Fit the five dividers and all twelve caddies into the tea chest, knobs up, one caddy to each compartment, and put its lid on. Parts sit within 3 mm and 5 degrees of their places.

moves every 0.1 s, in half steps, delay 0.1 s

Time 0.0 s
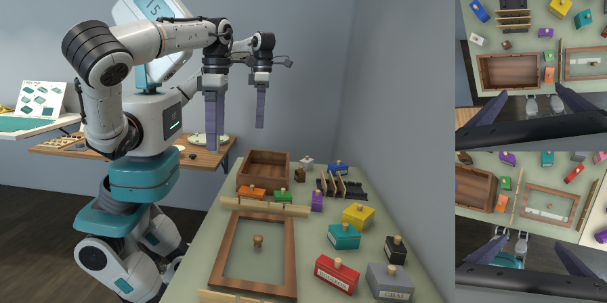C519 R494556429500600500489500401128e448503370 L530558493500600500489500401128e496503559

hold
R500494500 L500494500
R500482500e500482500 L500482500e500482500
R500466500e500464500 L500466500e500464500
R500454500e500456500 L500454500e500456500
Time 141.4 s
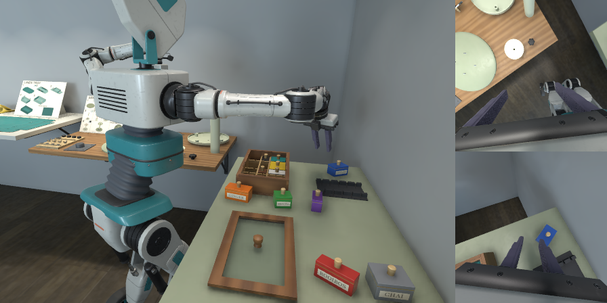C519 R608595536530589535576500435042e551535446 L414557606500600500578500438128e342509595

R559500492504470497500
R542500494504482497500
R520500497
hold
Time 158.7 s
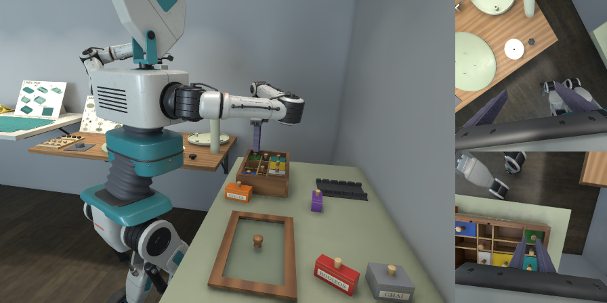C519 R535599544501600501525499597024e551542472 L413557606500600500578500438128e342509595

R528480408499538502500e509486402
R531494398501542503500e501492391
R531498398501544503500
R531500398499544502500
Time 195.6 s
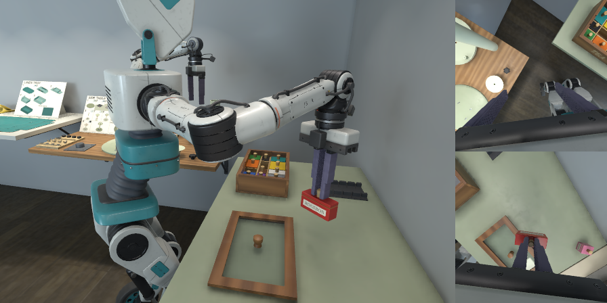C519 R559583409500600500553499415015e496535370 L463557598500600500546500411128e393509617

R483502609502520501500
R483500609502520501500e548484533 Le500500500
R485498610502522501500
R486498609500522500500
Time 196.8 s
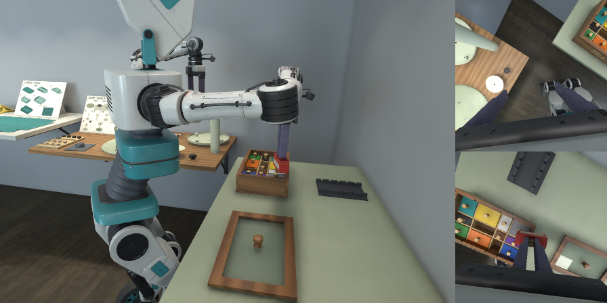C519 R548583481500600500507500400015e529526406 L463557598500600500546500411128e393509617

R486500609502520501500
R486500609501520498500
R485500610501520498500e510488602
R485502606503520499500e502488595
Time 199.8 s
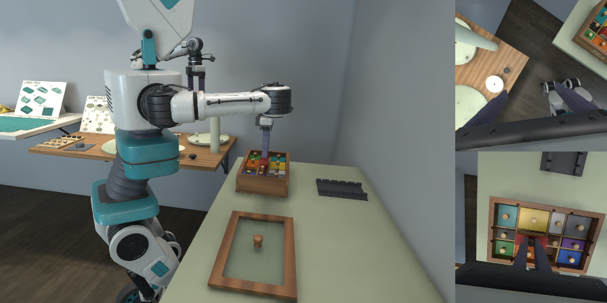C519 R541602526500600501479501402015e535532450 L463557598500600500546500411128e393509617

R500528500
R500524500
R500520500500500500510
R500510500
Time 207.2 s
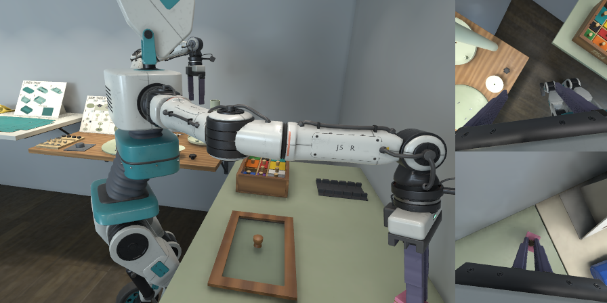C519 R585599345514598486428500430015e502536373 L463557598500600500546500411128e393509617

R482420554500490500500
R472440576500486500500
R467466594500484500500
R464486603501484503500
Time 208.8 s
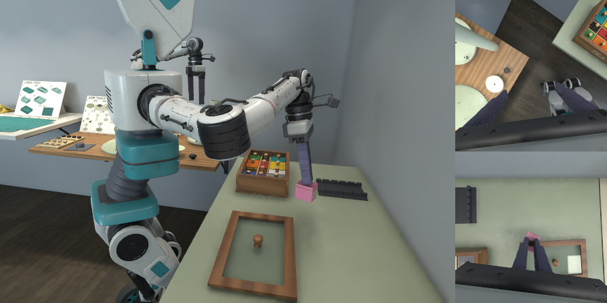C519 R556583427520598492464499407015e500535372 L463557598500600500546500411128e393509617

R464500606502484501500e555488544
R464500606502486501500e560484553
R463502605501486503500e563490560
R464500603502484501500e562492571
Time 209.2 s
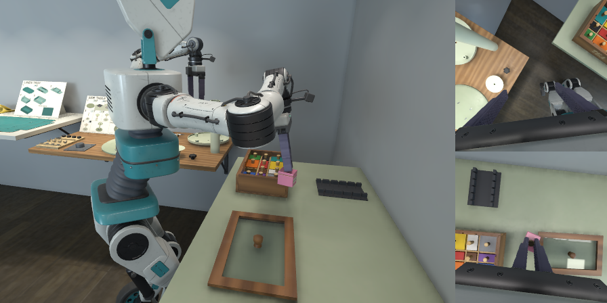C519 R547583451520598494475500403015e512532382 L463557598500600500546500411128e393509617

R464500603502484501500e559490576
R463500605502484501500
R464500606502484501500
R465500604502484501500
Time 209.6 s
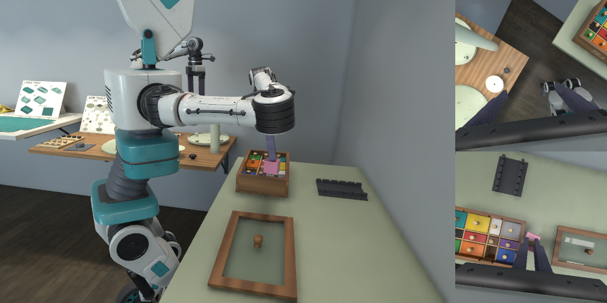C519 R539583474520598497487499401015e526530399 L463557598500600500546500411128e393509617

R464500603500484500500
R464500603501484498500e528486607
R465504601503486499500
R469512590502488501500
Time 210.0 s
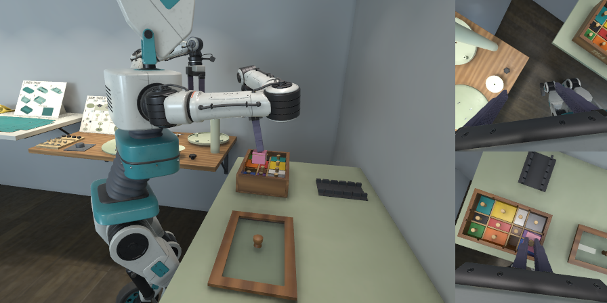C519 R531583497521598499498499400015e535528423 L463557598500600500546500411128e393509617

R475524575502490501500
R486530547502494501500
R494530519
R497520505503498499500
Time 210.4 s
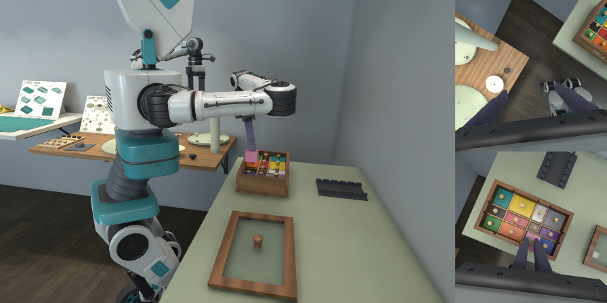C519 R526590511520598500504499400015e536530439 L463557598500600500546500411128e393509617

hold
hold
hold
R503502499
R505508498
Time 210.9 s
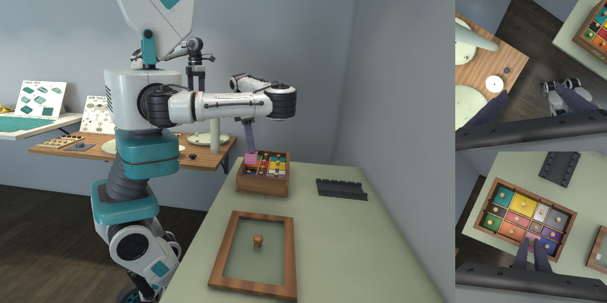C519 R526591511520598501505500400015e536531439 L463557598500600500546500411128e393509617

R503516499
R500520500
R497520501
R497522501
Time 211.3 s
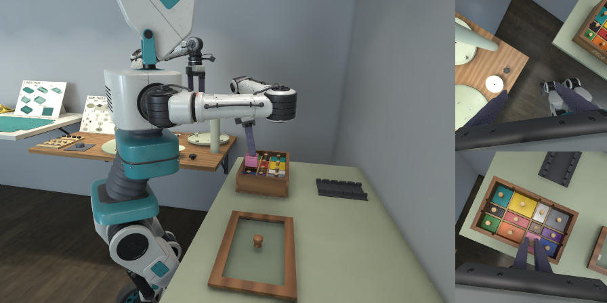C519 R527594511521598501505500400015e536533439 L463557598500600500546500411128e393509617

R497520501
R498516499
R500516500
R500516500
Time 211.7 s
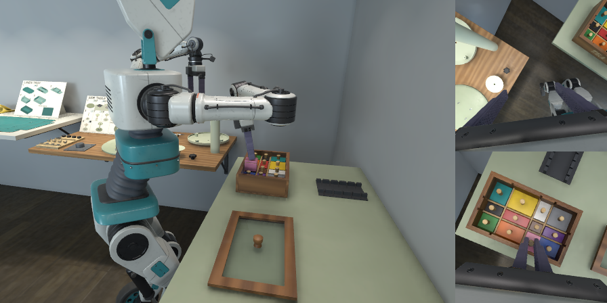C519 R526598511521598501505500400015e536535439 L463557598500600500546500411128e393509617

R500510500
hold
hold
R499510502
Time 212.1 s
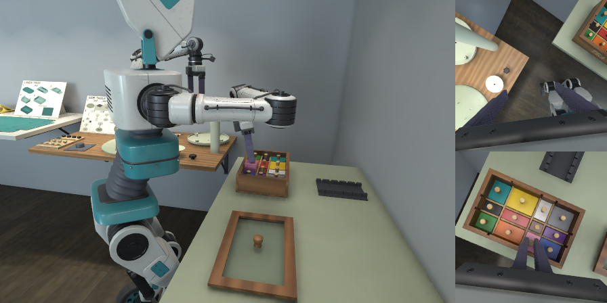C519 R526600511520598501505500400015e536536439 L463557598500600500546500411128e393509617

R497522501e500502504
R497528501
R500526500
R500524500
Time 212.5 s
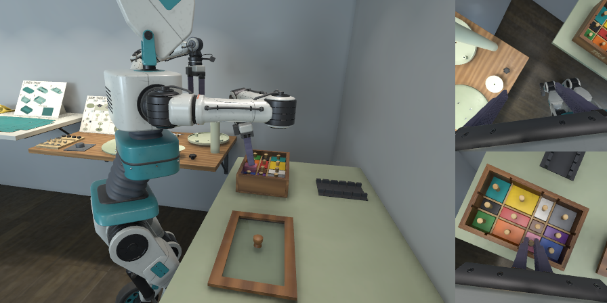C519 R526604511521598501505500400015e536537439 L463557598500600500546500411128e393510617

R500520500500500500510
R500512500
hold
hold
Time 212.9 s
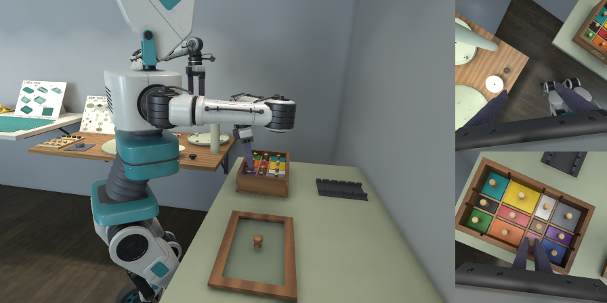C519 R526609511521598501505500400024e536540439 L463557598500600500546500411128e393509617

hold
hold
R500476500
R500452496
R504442472499502502500
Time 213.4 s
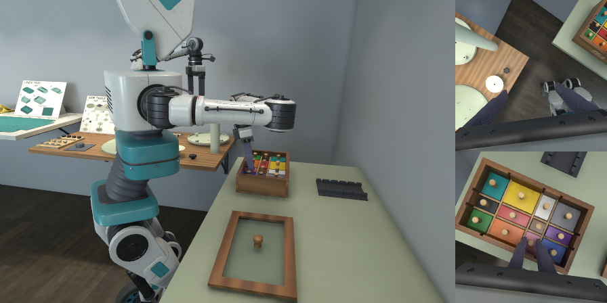C519 R526607511520598501505500400025e536539439 L463557598500600500546500411128e393509617

R509444443500502504525
R515462415500504504500
R516484397499508506500
R514496389499508506500e470496385
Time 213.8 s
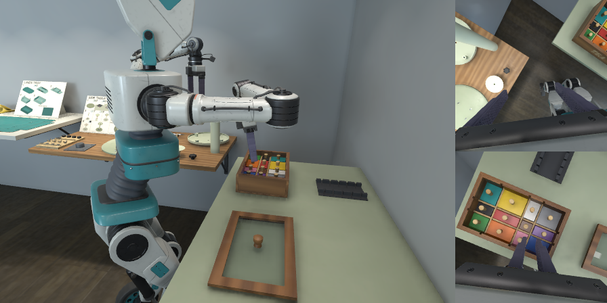C519 R528595499519598501503501400028e535534426 L463557598500600500546500411128e393509617

R512500388499508506500
R509502388499508506500
R506502389498508508500
R503500387498508508500
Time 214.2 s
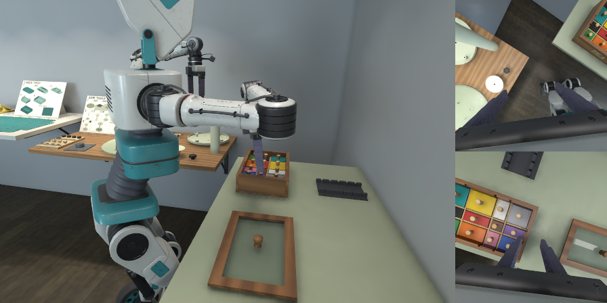C519 R531595475514599501497501400050e526534400 L463557598500600500546500411128e393509617

R498500387499508506500
R494502387499508506500
R493500389499508506500
R488500389499508506500
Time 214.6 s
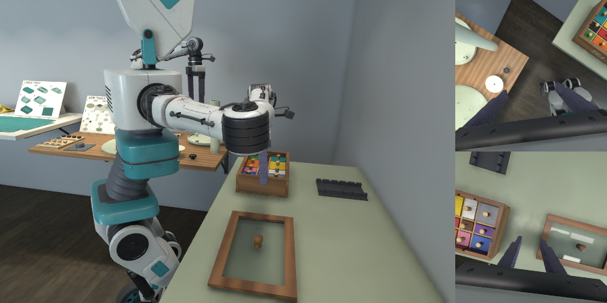C519 R531595450509600500491501400050e507535377 L463557598500600500546500411128e393509617

R484500388499508506500
R479502390499506506500e390504455
R478502392499506506500e393508466
R478506399499508506500e405506477
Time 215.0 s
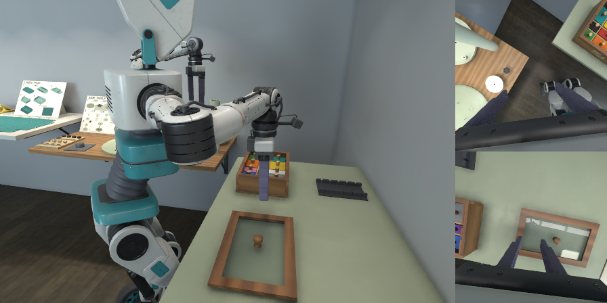C519 R527595425504600500486501401050e482535364 L463557598500600500546500411128e393509617

R480512411499508506500e421500486
R486518435e447500493
R491520458499502502500e468500496
R496512482
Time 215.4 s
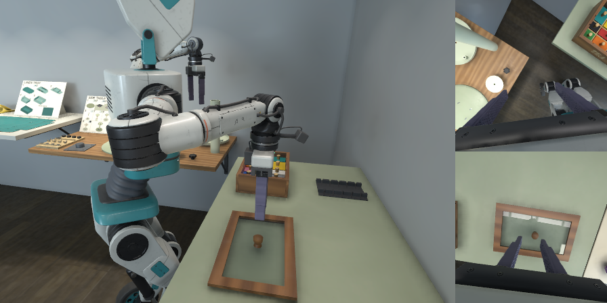C519 R523598406500600501481501402050e463536360 L463557598500600500546500411128e393509617

hold
R500500500
hold
R500504500
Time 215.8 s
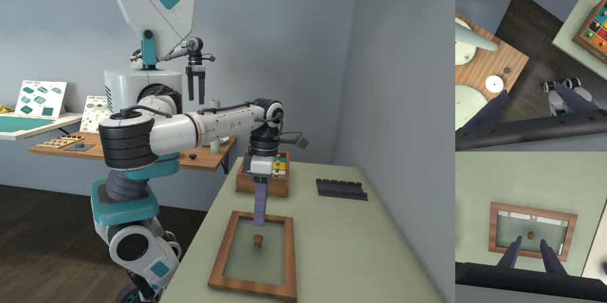C519 R523599404500600500481500402050e461536360 L463557598500600500546500411128e393509617

R500522500
R500544500
R500564500
R500572500e507500499
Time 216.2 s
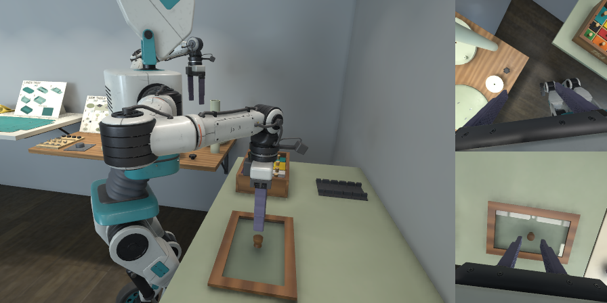C519 R523604404500600500481500402050e461535360 L463557598500600500546500411128e393509617

R499560502e507504499
R499542502
R498522499
hold
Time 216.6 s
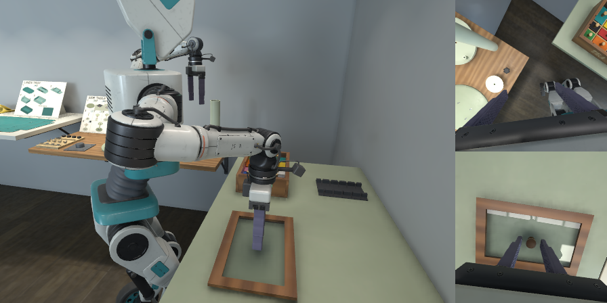C519 R522617404500600500481500402050e463535360 L463557598500600500546500411128e393509617

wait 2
R500500500500500500460
R500500500500500500460
R500500500500500500460
hold
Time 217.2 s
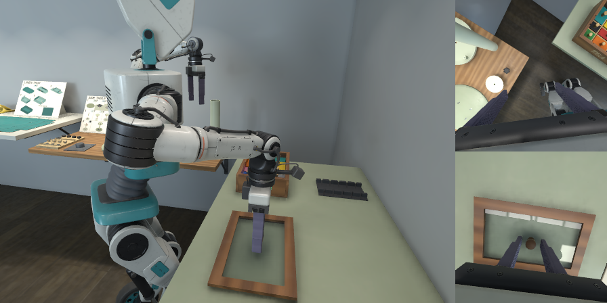C519 R522618404500600500481500402050e463535360 L463557598500600500546500411128e393509617

hold
R500500500500500500471
R500496500
R500478500
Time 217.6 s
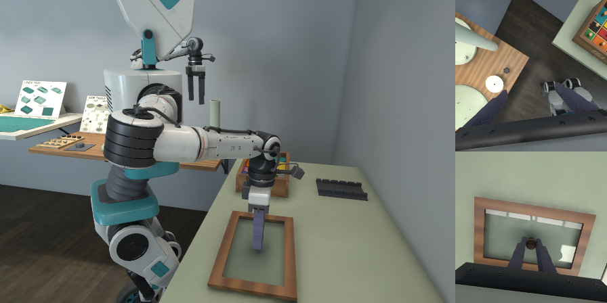C519 R522618404500600500481500402025e463535360 L463557598500600500546500411128e393509617

R502456501
R502430501
R502412505e498508499
R504406523e521512500
